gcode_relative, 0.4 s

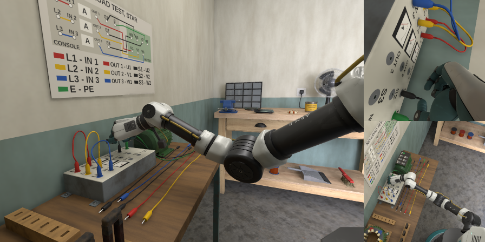R 710 -482 110, 67 -52 -53, 62 79 1, 10, tips 18 29 107, 18 64 108, 7 44 73, -10 40 65, -21 39 59. Base. Camera 291 123 306, 25 -95 -17, -97 -25 -2

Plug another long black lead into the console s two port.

G91 G1 X-35.7 Y29.1 Z4.2 A9.4 B5.1 C-5.1 S7.7
M100 (index) -0.1 -1.1 0.1
M100 (ring) 0.0 -0.1 1.0
